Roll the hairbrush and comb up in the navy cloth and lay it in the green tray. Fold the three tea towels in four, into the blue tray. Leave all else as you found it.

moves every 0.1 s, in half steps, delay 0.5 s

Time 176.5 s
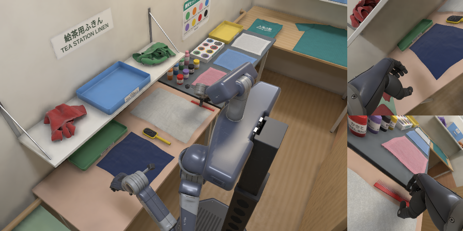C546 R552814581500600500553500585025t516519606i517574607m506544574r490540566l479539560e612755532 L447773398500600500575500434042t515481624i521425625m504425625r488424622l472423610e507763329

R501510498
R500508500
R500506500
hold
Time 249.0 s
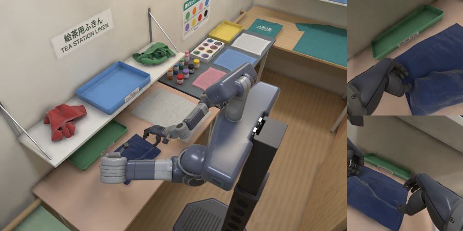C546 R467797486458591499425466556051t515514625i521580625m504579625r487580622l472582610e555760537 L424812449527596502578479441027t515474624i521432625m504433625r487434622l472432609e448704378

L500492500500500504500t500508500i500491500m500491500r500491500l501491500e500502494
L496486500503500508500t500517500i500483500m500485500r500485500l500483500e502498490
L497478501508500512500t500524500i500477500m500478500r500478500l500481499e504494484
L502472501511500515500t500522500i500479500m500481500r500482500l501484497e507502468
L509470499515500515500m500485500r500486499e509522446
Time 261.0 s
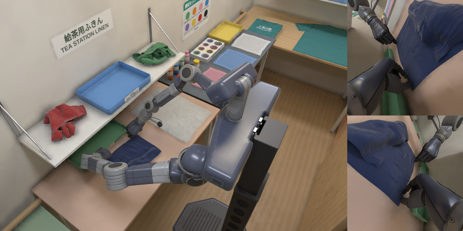C546 R439816510470593522440500420000t515537625i516557625m506543574r490540566l478539560e523714531 L403816464469592523442501419000t515464625i516441625m507457574r490460566l479461560e446727387

Rt503527489i505474489m500500497r500500497 Lt500494499i501506498
R504506500t503529487i505471486m500500497r500500497l501500497 Lt501494498i501507498r500500499l500500499
Rm500500497r500500497l501500497 Lt502482493i503518493m500500497r500500498l500500498
Rm500500497r500500497 Lt503473489i505527488r500500497l501500497
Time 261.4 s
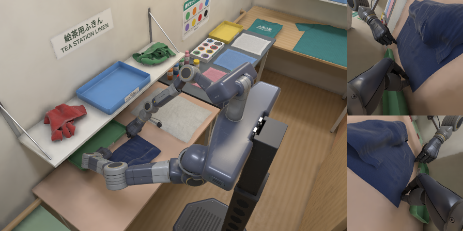C546 R439816510470593522440500420000t514542626i516554626m506543574r490540566l478539560e523714531 L403816465469592523442501419000t515459625i516446626m507457574r490460566l479461560e446727387

Rm500500497r500500497l500500498 L503504497t504472487i505529485m500500497r500500497
Rm500500497r500500497l500500498 Lm500500497r500500497l501499497
Rm500500497l500500498 Lt506472488m500500497r500500497
Rm500500497r500501497l500501498 Li505527486m500500497r500500497l500500498
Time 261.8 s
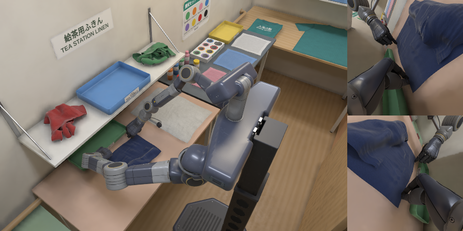C546 R439816510470593522440500420000t513545625i517552626m506544571r490540563l479539557e523714531 L403816465469592523442501419000t514457625i517447626m507457574r490460565l479461559e446726387

Rm500500497l500501498 Lt507473488m500500497r500500497l500500498
Rm500500497r500501498l500501498 Lm500500497r500500497l500500498
Rm500501498r500501499 Lm500500497l500499498
Rr500501499l500501499 Lm500500497r500499498l500499498
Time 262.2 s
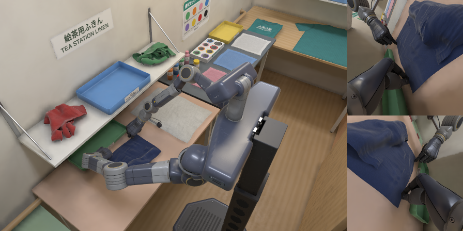C546 R439816510470593522440500420000t512545625i517552626m506544566r490540559l479540554e523714531 L404816465470592523442501419000t511456625i517449625m507456569r490460561l479460555e446726387

Rm500501499r499501499 Lm500500497
Rr499501499 Lm500499498r499499499l500499499
Rr500501499 Lm500499498r499499499l500499499
Rr500501499 Lr499499499
Lr500498499
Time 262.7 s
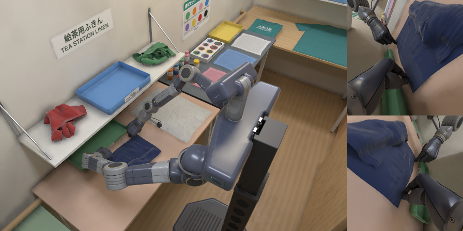C546 R439816510470593522440500420000t512545625i517552626m506545563r490542557l478541551e523714531 L404816465470592523442501419000t511455624i517449625m507456565r491460557l479459552e446726387

hold
hold
hold
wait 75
R504496500 L501494498498500499500
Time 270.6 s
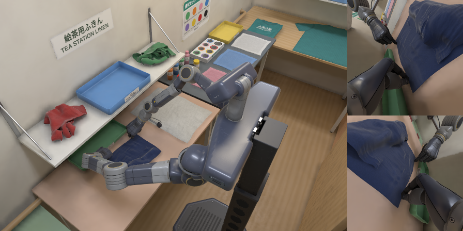C546 R439816510470593522440500420000t512545625i517552626m506545563r490543556l478542551e523714531 L404816465469592523442501419000t511455624i517449625m506455563r490457556l478458551e446726387

R504490500 L501488498496500500500
R502488501 L502488501
Rt506528488
hold
Rt504508496i502489496m500500499 Lt505493497i502509497m500500499r500499499l500500499
Rt502498499i501500500m500499503r500499503l501499502 L503498499t504497498i501505499
Rt502498499m500499505 Lt503500499i501502500m500501502r500500502l500501501
Rt501497499i499502500m500499506 Lt502501499i500499500m500501503r500502502l501501502
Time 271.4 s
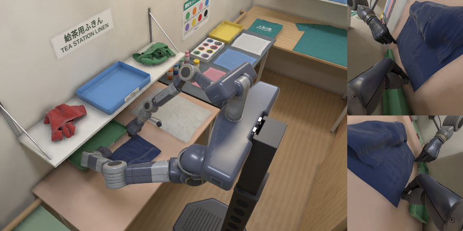C546 R439814510470593522440500420000t512545625i517552626m506545563r490543556l478542551e523712531 L403814465469593521442499419000t511455624i517449625m506455563r490457556l478458551e446724387

R505498498t500491500i499509501m500500506r500500502l501498503 L505498498t501508500i499491502m500501506r500501504l501502505
R508498497t500485500i498516500m500500506r500499506l500499505 L506498496t501516500i498481502m500499507r500502507
R508498497t500485500i498515500m500500505r500499506l500500504 L507498494t501516500i498482500m500500506r500501505l500501506
R507498499r500499505l500500503 L506498496502500501500i498490498m500500506r500500502
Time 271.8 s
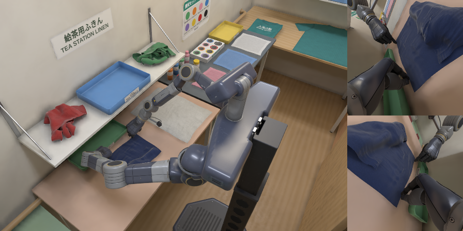C546 R439814510470593522440500420000t514541624i518553626m506544565r490542558l479541552e523712531 L403814465469593521442499419000t513459625i518449626m507455563r490457556l478458551e446724387

R507496499r500500502l500500502 L504496495r500500502l500500503
Rt501499500r500500501 L506498496r500501503
R505498498l500500501 L506498496
R508498497
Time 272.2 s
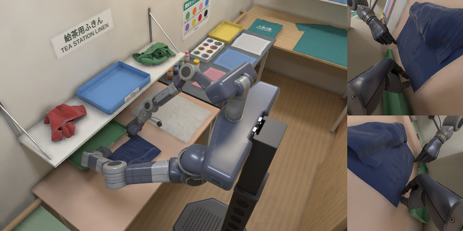C546 R440814509470593522440500420012t514528624i516566626m506544573r490541564l479539557e523712531 L404814464470593521442499419013t514472624i517433627m507456571r490459563l478461556e446724386

R508498497 L503496497
R507498499 L506496496501500498500t500499500
R507498499 L506498496
L505498498
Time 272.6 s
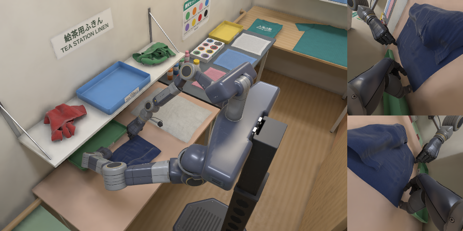C546 R441814509470593522440500420018t515524624i515570626m506544574r490540566l478539559e524711531 L405814464469593522442500419019t515477624i515430626m507456574r490460565l478461559e446724385

hold
R503498499 L503498499
hold
hold
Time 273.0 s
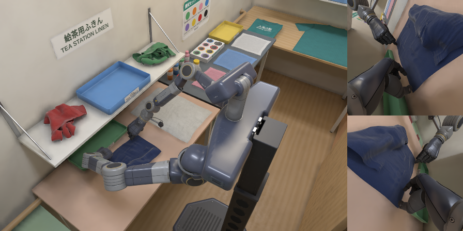C546 R442814509470593522440500420018t515524624i515570626m506544574r490540566l478539559e524711532 L405814463470593522442500419018t515476624i515430626m507456574r490460566l478461559e446723384

R503502499 L503502499
R503506499 L503506499
R503508499 L504508502499502502500
R503506499 L504506502
R504504502 L503504499
L503502499
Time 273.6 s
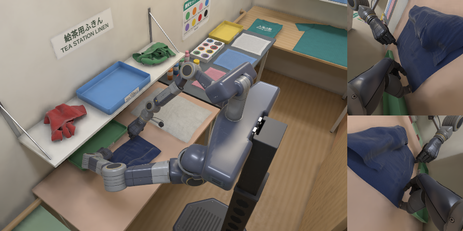C546 R442814509470593522440500420018t515524624i515570626m506544574r490540566l478539559e524711532 L405814463470593522442500419018t515476624i515430626m507456574r490460566l478461559e446724384

hold
Li499501500
Rt500501500
R503500499 Li500502500
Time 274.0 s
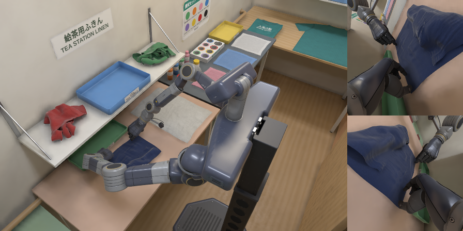C546 R442815508470593522440500420018t515524624i515570626m506544574r490540566l478539559e524712532 L405815463470593522441500419018t515476624i515430626m507456574r490460566l478461559e446725384

R500502500 L502500501
R500504500i500500499 L500502500
R502506501
Ri499500499
hold
Ri500499500 L500504500
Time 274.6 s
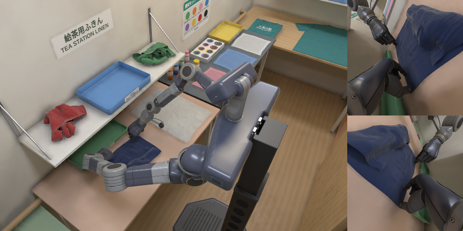C546 R442816509470593522440500420017t515525624i515570626m506544574r490540566l478539559e524712532 L406816463470593522441500419017t515476624i515431626m507456574r490460566l478461559e446725384

R499504502t501505499i501495499m500500499r500500499l501500499
Rt501509498i501491498m500500497r500500497l501500497
hold
Rt501505499m500500497r500500497l501500497
R502504501t501501501i500499501m500500497r500500497 L501502498t501500500
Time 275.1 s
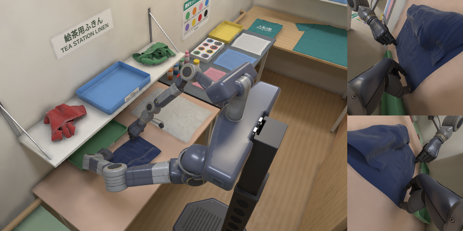C546 R442816509470593522440500420017t514525624i515570625m506544574r490540566l478539559e524713532 L406816463470593522441500419017t515476624i515431626m507456574r490460566l478461559e446725385

Rt501498501i500501501m500500497l500500498
Ri500502501m500500497r500501498l500501499
Rm500500499
Rt500498501m500500501r500501501l500500501
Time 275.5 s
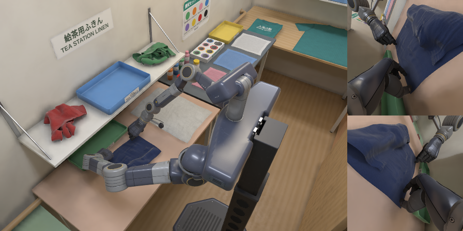C546 R442816509470593522440500420006t515532622i516563623m507544571r490540563l479539557e524713532 L405816463470593522441500419017t515476624i515431625m507456574r490460566l478461559e446726385

Rt500497501i499503501m500500502l500500502 Li500503499
Rt500503500i500497500m500500503r500500502 L502502501t500496500i500506499
R501506498t502512497i502488497m499500500r499500500l501500500 L504502502i500505500
R499506497t503521492i504480492m500500497r499501498l500500498 L505502504t500496500
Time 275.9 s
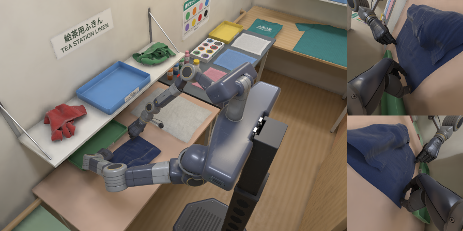C546 R442816509470593522440500420005t515533623i516562624m507544568r490541561l479540555e524713532 L405816463470593522441500419017t515476624i515431626m507456574r490460566l478461559e446725385

R501504498t502519492i503481492r500500497 L506502507t500496500i500504500
R501502498t502513495i502487495m500500497r500501497l500500498 Lt500496500i500504500
R499502497i502488495m500500497r500501497l500501498 L505502504t500496500i500503500
R499504497t499493504i498508504m500500508r500499507l501499506 L505502504t501496500i501503500
R499504497t499497503i498506504 L505504504t500496500i500503500
R500506496t500498503i499505503 L505504504t500496500i500503500
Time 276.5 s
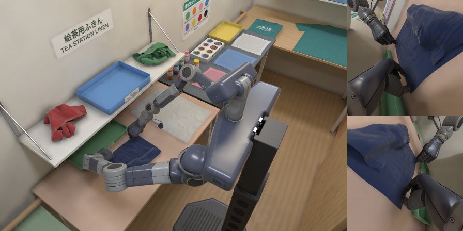C546 R441817508470593522440500420000t516542620i518552621m506544567r490542560l479540555e523714532 L406816463470593522441500419011t515472624i515437625m507456574r490460566l478461559e446725385

R498506495t500502501i499502502 L505504504500500500500t500496500i500503501
Rt501503501i500500502 Lt500496500i500503501
R499508497500500500500t501505500i500499501 L504506502t500496500i500503500
R501508498t501507500i500498501 Lt500496500i500505499
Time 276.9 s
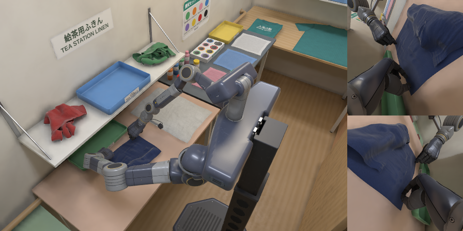C546 R441816508470593522440500420000t515540622i517553623m507543570r490541562l479539557e523713531 L406816464469593522441500419004t515467624i516441625m507456574r490460566l478461559e446725385

R503506499i500497500 Lt500496500i501505499
Rt501507499 Lt500495500
Ri501496499 Lt500494500i500504499
Rt503517495i502490496m500500499r500500499l500500499 Lt501493500i501504499
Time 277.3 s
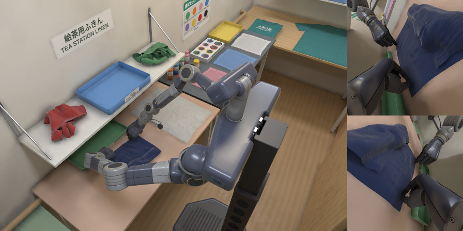C546 R440816507470593523440500420000t514539625i517551625m507544574r490541566l479539560e522713530 L407816465469593522441500419000t515463624i516446626m507456574r490460566l478461559e446725386

Rt504527490i504481491m500500497r500500497l500500497 L501508498t501494499i501503499
Rt505533486i505474487 Lt502488495i502512496m500500499r500499499l501500499
R502506501m500500497r500500497l501500497 Lt503477491i504523490m500500497r500500497l501500497
R500500500m500500497r500500497l501501497 L500500500500500500500t504470487i505529485
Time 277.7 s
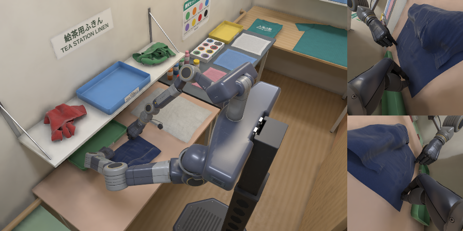C546 R441816507470593523440500420000t513541626i517551626m507544574r490541566l479539560e522713531 L407816465469593523441500419000t514460625i517448626m507456574r490460566l478461559e446725386

Rt504500499i500501500m500500497r500500497 Lm500500497r500500497l501500497
Rt505499499i500501500m500499498r500501499l500501500 Lm500500497r500500497
Rt504500499i499500500m500499501r500500502l500500502 L503500499i505527486m500500497r500500497l500500498
Rt505527488i504475488m500499500r500500501l500500501 Lm500500497r500500497l500500498
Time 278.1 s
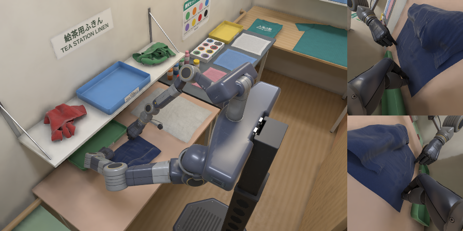C546 R440816507470593523440500420000t511544625i517550625m507544572r490540563l479539557e522713531 L407816465469593522441500419000t513458625i517449625m507456573r490460564l479461558e446725386

Rt505527489i505476489m500500497r500501497l500500498 Lm500500497r500500497l500500498
Rt504516494i503486494m500500497r500500497 Lm500500497r500499498l500499498
Rt504504499i501497499m500500497r500500497 Lm500500497r499499498l500499498
Rt503502499i499499500m500501498r499501498l500501498 Lm500500497
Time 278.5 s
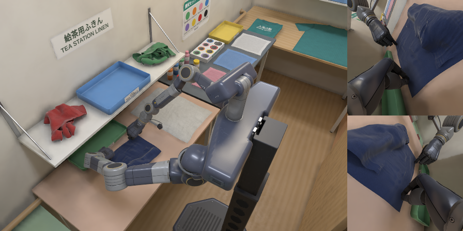C546 R440816507470593523440500420000t513541625i517552625m507544569r490541561l479540555e522713530 L407816465469593522441500419000t511456625i517450625m507456570r491460561l479461555e446725385

Rt503511497i497496498m500501500r499501500l500501500 Lr499499499l500499499
Rt505522493i501484493m500500501l500500501 Lm500499498r500498499
Rt507530488i504476487m500500499r500501500l501500500 Ll500499499
Rt508529488r500501498l500500499
